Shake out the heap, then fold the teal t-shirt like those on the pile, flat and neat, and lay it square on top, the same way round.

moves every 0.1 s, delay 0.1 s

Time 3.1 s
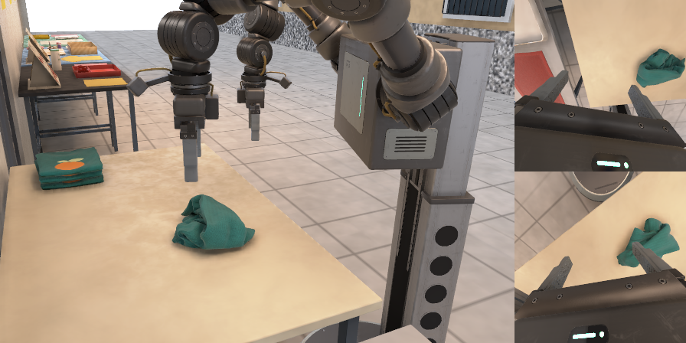C521 R499591555500600500507500400110e504481604 L474571436500600500493500600110e531493413

hold
R496502498500504500500
R489504494500511500500
R484507492500516500500
R482507491500517500500
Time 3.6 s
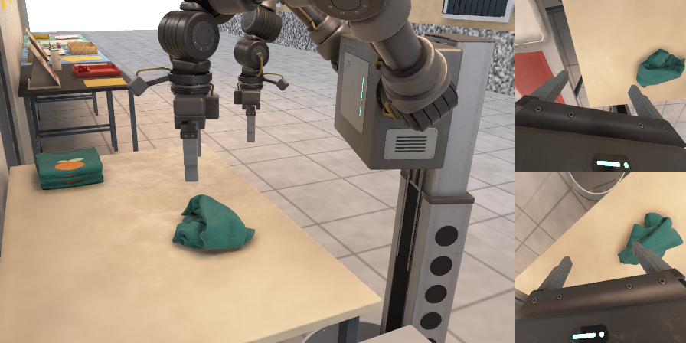C521 R495593553500600500494500400110e502483602 L474571436500600500493500600110e531493413

R482507490500517500500
R482507490500517500500
R482507491500517500500
R482507491500517501500
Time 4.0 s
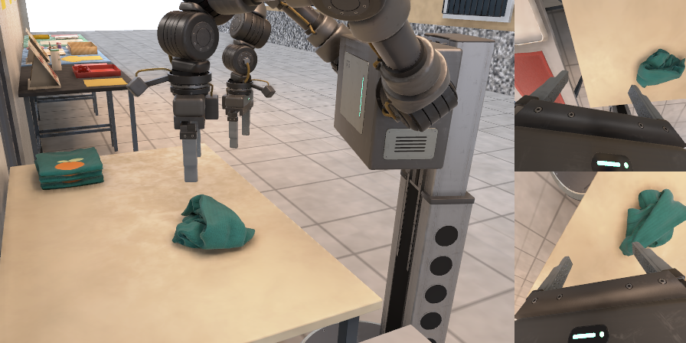C521 R488596549501600500471500404110e498488599 L474571436500600500493500600110e531493413

R482507491500518501500
R482507491500518500500e494509490
R482509490500517500500
R481513489500517501500
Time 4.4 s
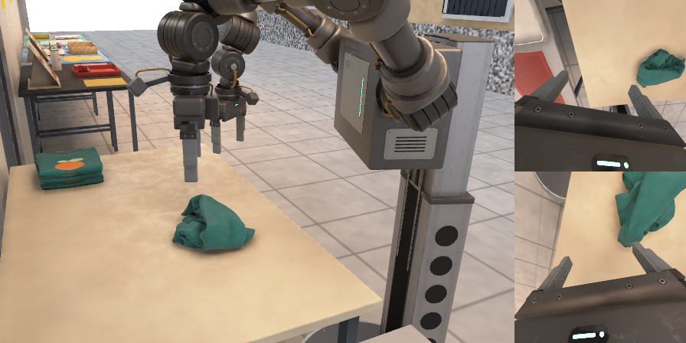C521 R480599545500600500448501415110e495492595 L473571436500600500493500600110e531493413

R480516488500518501500
R479517488499518500500
R479517489499518500500
R479517489500518500500
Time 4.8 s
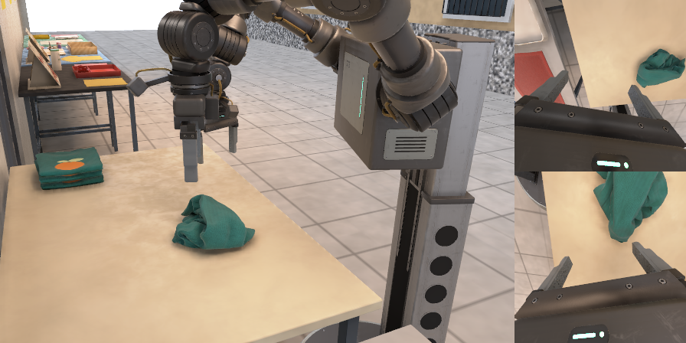C521 R472606540501600500428500431110e491500590 L473571435500600500493500600110e531493413

R480517488500518501500
R480517488500518501500
R480517488500518501500
R479517488500518500500
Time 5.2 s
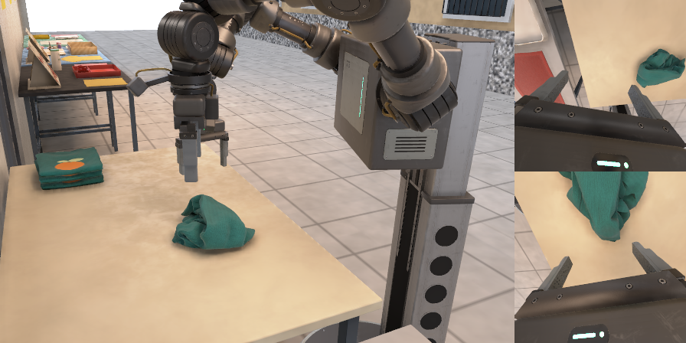C521 R464613535500600500413500451110e487509584 L474571435500600500493500600110e531493413

R484513491500513500500
R492506496
R499501500500501501500
R501499501
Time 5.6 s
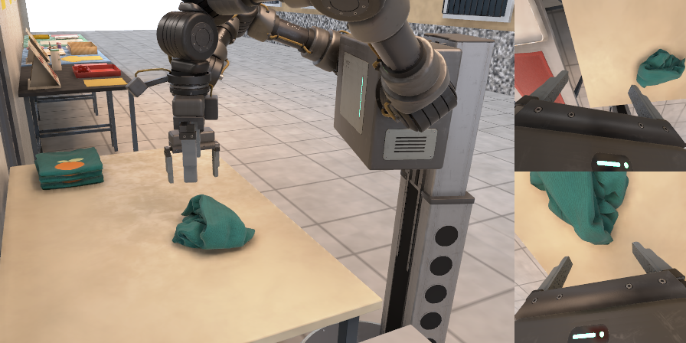C521 R459616533500600500407500462110e486514581 L473571435500600500493500600110e531493413

hold
hold
R500502499
R500515500
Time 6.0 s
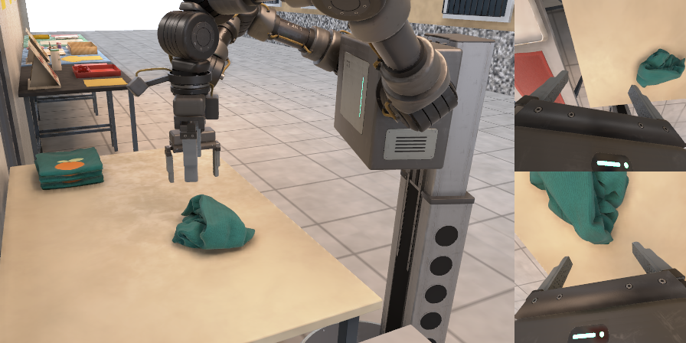C521 R460616533500600500408500462110e486514581 L473571436500600500493500600110e531493413

R501529500e490527502
R502537501e488535503
R501538501e490534501
R501538501e493531499
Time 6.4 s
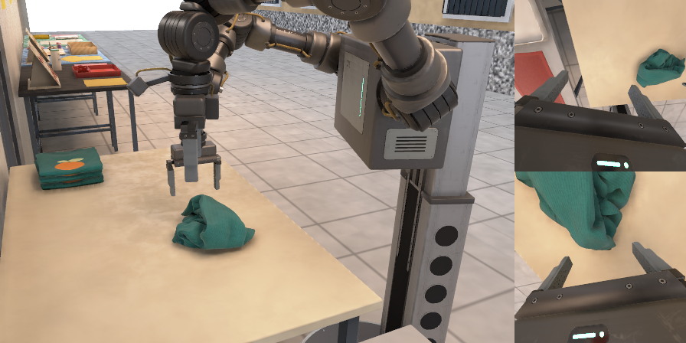C521 R460630533500600500408500462110e482526581 L473571436500600500493500600110e531493413

R501535500e493534502
R501522500
hold
hold
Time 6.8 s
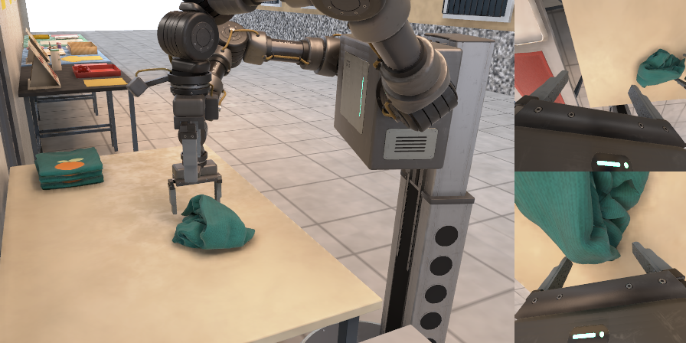C521 R460639533500600500408500462110e480535581 L473571436500600500493500600110e531493413

hold
R500500500
R500500500500501500460
R500500500500500500460
R500500500500500500460
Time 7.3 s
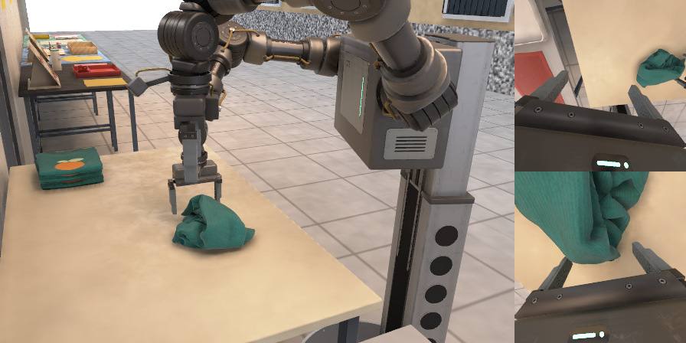C521 R460639533500600500407500463110e480535581 L473571436500600500493500600110e531493413

hold
hold
R500500500500500500460
R500500500500500500460
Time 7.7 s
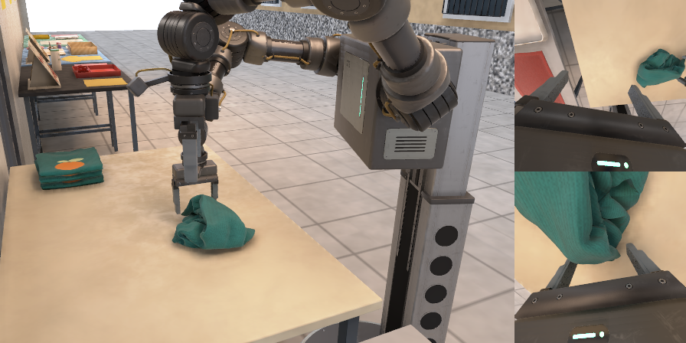C521 R460639533500600500407500462076e480535581 L474571436500600500493500600110e531493413

R501500501500500500460
R501500501500500500490
R500499500499500500490
R499499500499500500490
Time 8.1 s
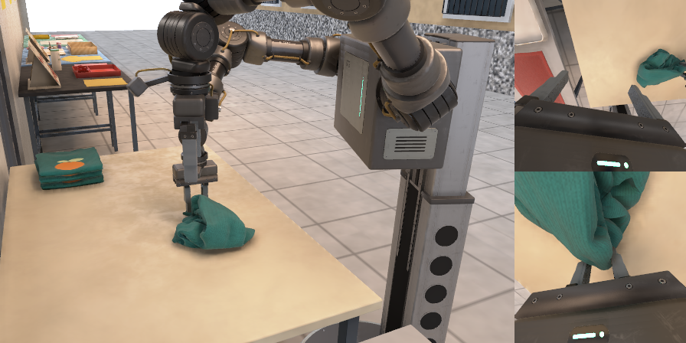C521 R460639533500600500407500462037e480535581 L473571436500600500493500600110e531493413

R500500500500500500490
R500500500500500500490
R500500500500500500490
R500500500500500500490
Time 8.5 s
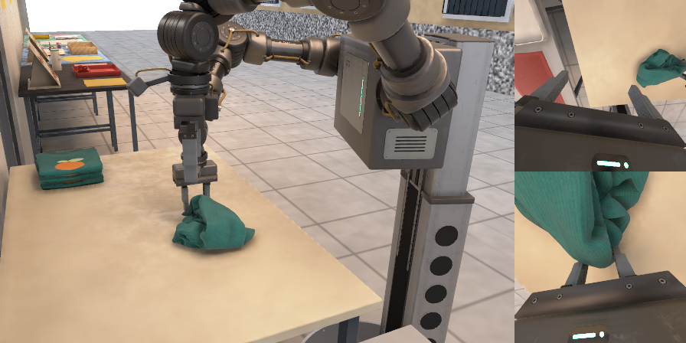C521 R460639533500600500407500462035e480535581 L473571436500600500493500600110e531493413

R500500500500500500490
R500500500500500500490
R500500500500500500490
R501500500500500500490
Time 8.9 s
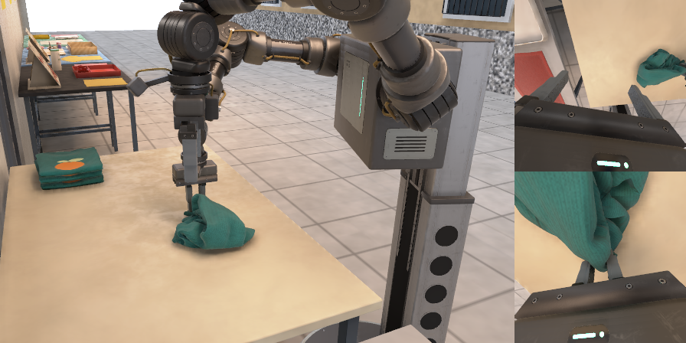C521 R460639533500600500407500462015e480535581 L473571436500600500493500600110e531493413

R501500501500500500493
R500499501500500500495
hold
R500500500
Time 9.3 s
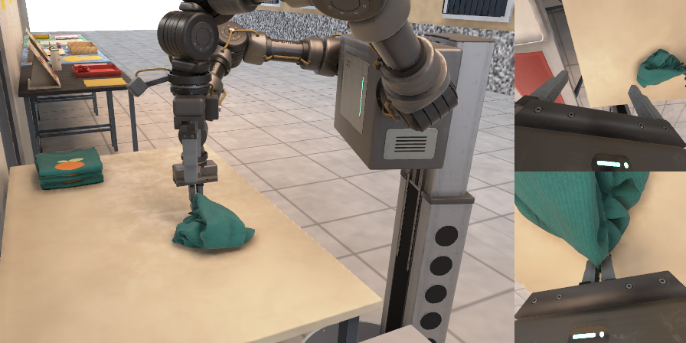C521 R460639533500600500407500462006e480535581 L473571436500600500493500600110e531493413

hold
R500500500500500500490
hold
hold
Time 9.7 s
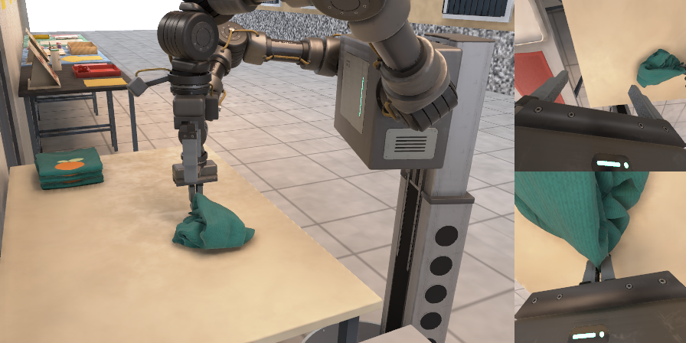C521 R460639533500600500407500462005e480535581 L473571436500600500493500600110e531493413

hold
R502483499
R504466498
R505455498
R506456498
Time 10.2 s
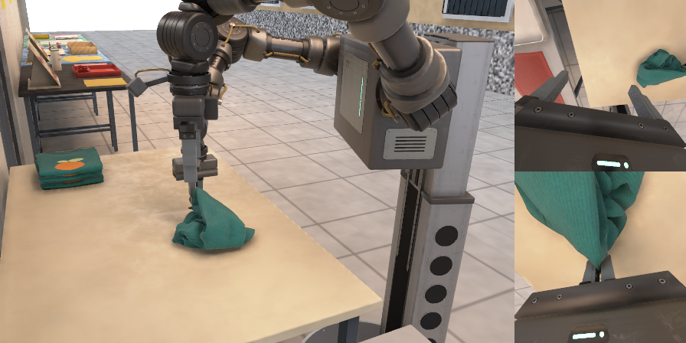C521 R461630533500600500407499462005e481527583 L473571436500600500493500600110e531493413

R506456498
R505457498
R505457498
R505456498499500499500
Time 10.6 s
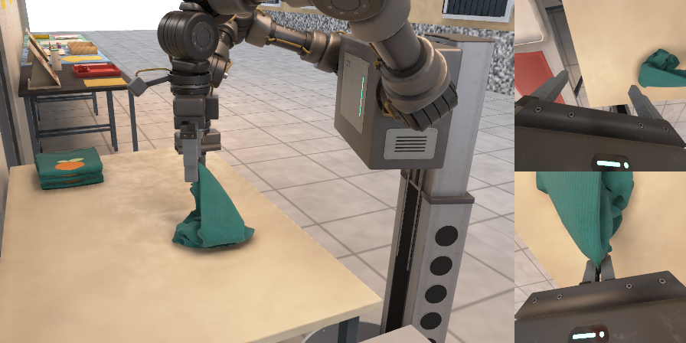C521 R463613532500600500407499462005e485514585 L473571436500600500493500600110e531493413

R507453497495499499500
R508450496489498499500
R509448495486498499500
R510448495485498499500
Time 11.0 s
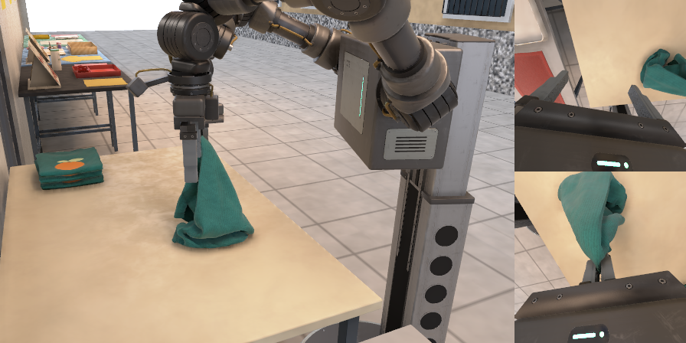C521 R466593530500600490408496461005e488504595 L474571435500600500493500600110e531493413

R510448495485497499500
R510448495485497499500
R509447494485498499500
R510447495485498499500e512487532
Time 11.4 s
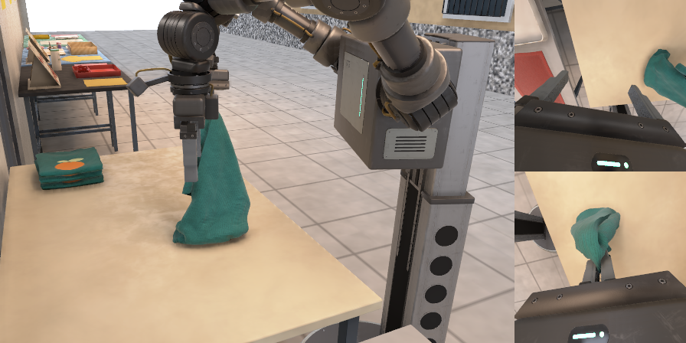C521 R470572528502595470409489459005e492497610 L473571436500600500493500600110e531493413

R510447495485497499500e512489530
R510447495485497499500e511492528
R509446495485498499500
R509447495485498499500
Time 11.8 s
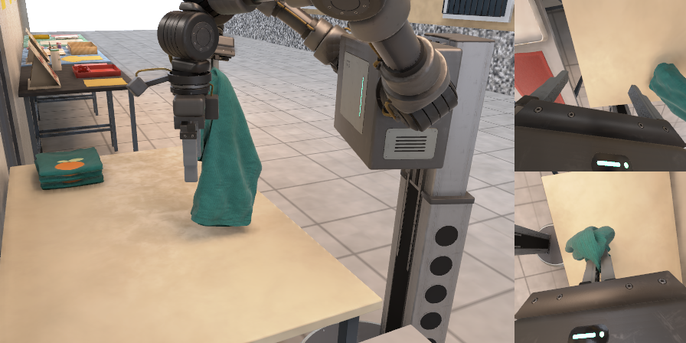C521 R474550526504587451411482459005e496493621 L474571436500600500493500600110e531493413

R510447495485497499500
R510446495485497499500
R509447496485498499500
R509446496485498499500
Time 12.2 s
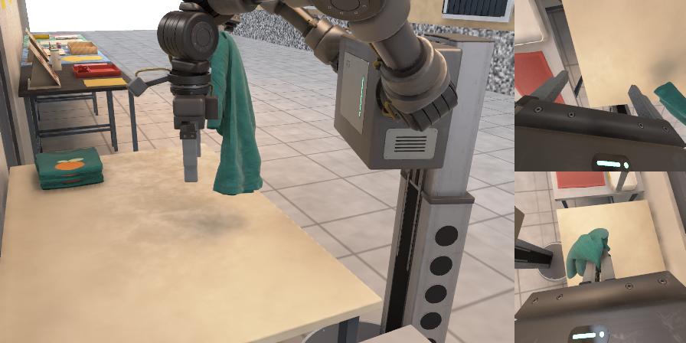C521 R478528524508575434412475461005e499492629 L473571436500600500493500600110e531493413

R510446496485497499500
R510446495485497499500
R510446496485497500500
R509446496485498500500
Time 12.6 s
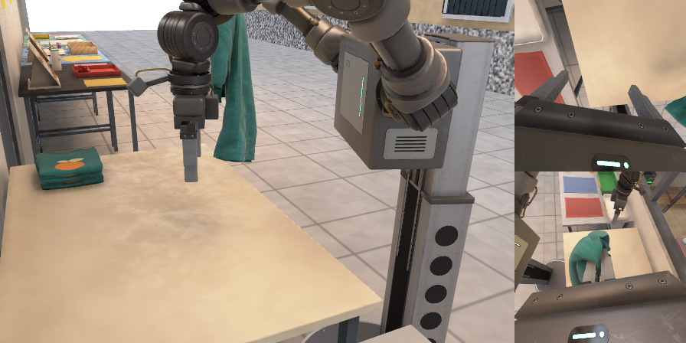C521 R482507523511560421413468463005e501493633 L473571436500600500493500600110e531493413

R510445496485498499500
R509449497486498499500
R506467498491498500500
R503487499496499500500
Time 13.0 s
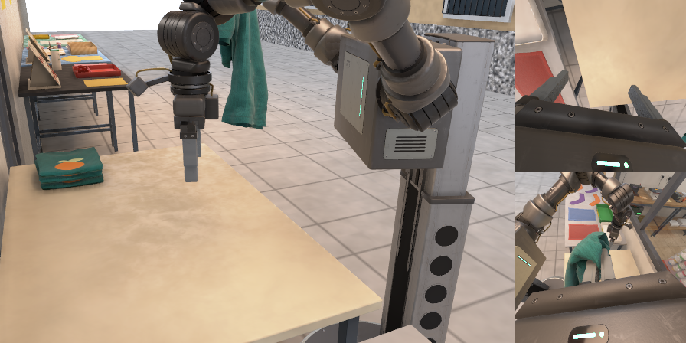C521 R485486521514544411413462468005e501492633 L474571436500600500493500600110e531493413

hold
hold
hold
hold
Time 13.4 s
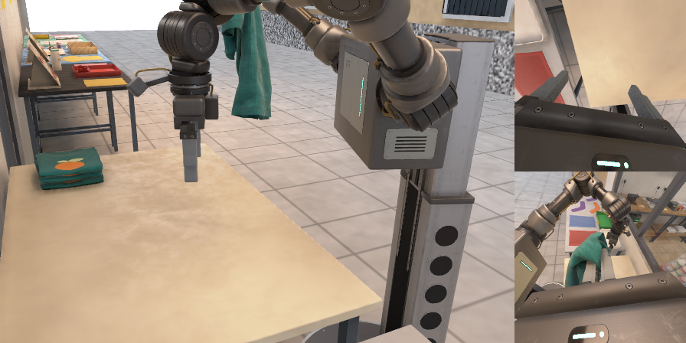C521 R486484521515542411413462468005e501493633 L473571436500600500493500600110e531493413

hold
hold
hold
hold
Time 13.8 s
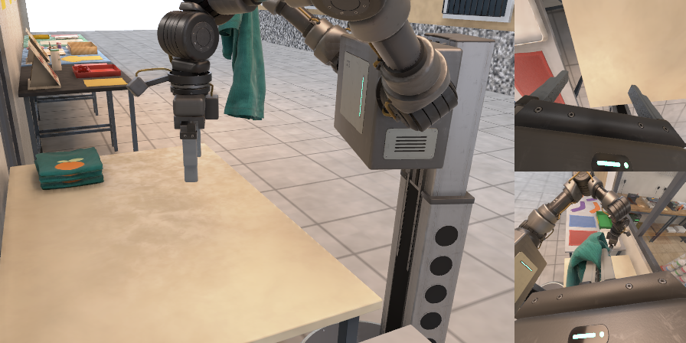C521 R486484521515542411413462468005e501493633 L473571436500600500493500600110e531493413

hold
hold
hold
hold
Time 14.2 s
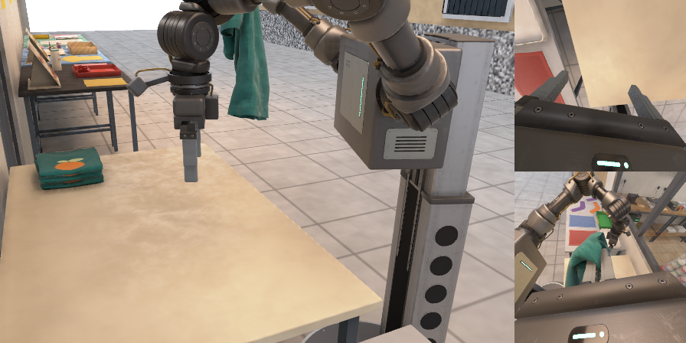C521 R486484521515542411413462468005e501493633 L473571436500600500493500600110e531493413

hold
hold
hold
hold
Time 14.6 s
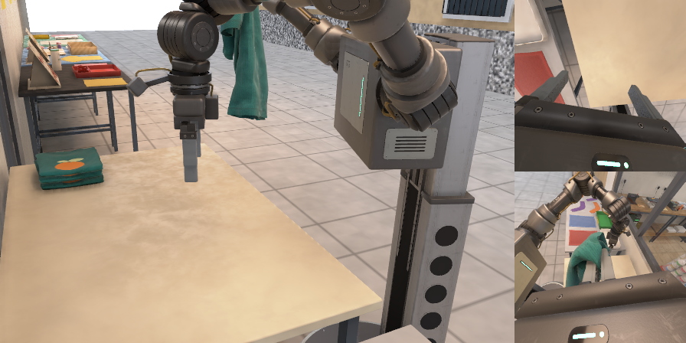C521 R486484521515542411413462468005e501493633 L473571436500600500493500600110e531493413

hold
hold
R499556500e487531518
R499612500e475562531
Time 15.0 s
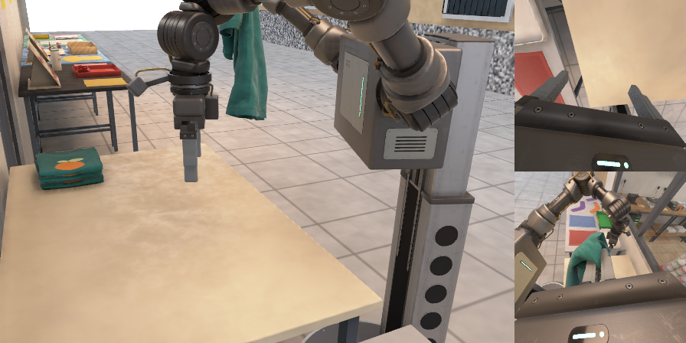C521 R486485521514542411414461468005e500496635 L474571436500600500493500600110e531493413

R499612502e477563528
R499554503
R501477501
R503404498
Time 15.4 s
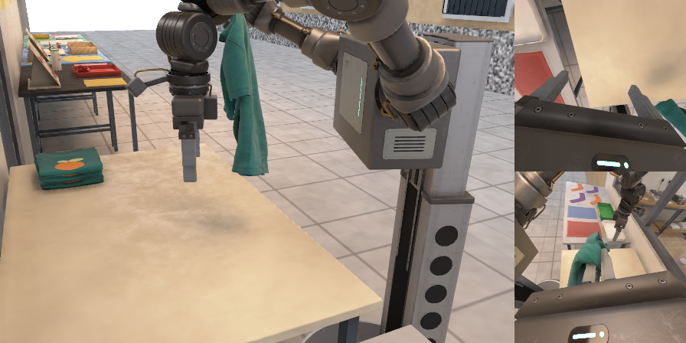C521 R484519522515542410413462468005e494510642 L473572436500600500493500600110e531493413

R505390497
R505435498
R499514500
R494588503
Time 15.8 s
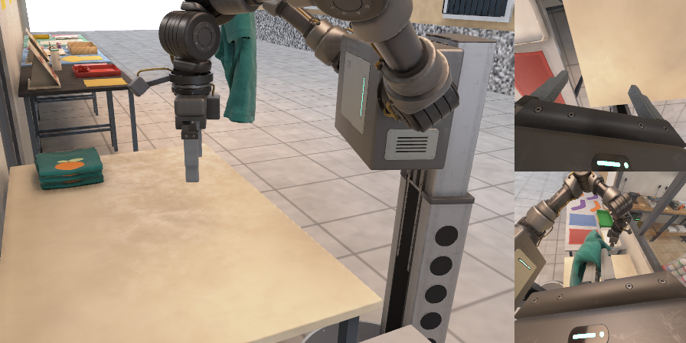C521 R487487520514543411414461467005e500496635 L474571435500600500493500600110e531493413

R495619504e476565529 L497500503
R500580503
R503511500
R504431497
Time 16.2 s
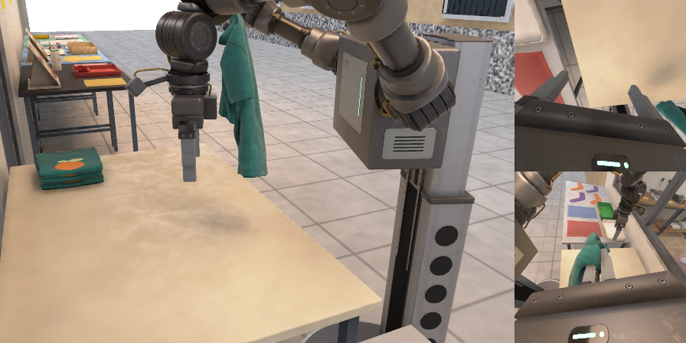C521 R484521522515541410413462468005e494512643 L473571436500600500493500600110e531493413

R504389497
R503413499
R501480500
R496566502
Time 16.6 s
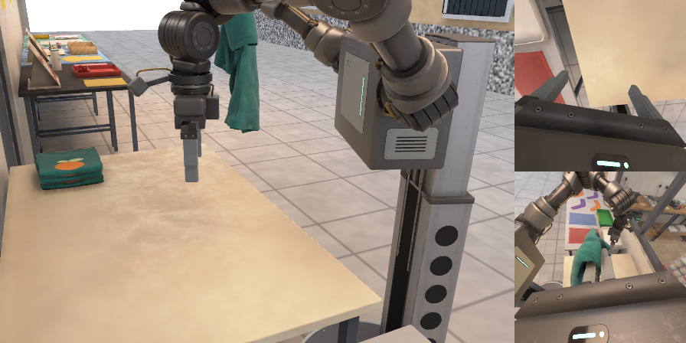C521 R487490521514543411414462467005e500496635 L474571435500600500493500600110e531493413

R495613503e477563527
R498590503
R502535501
hold
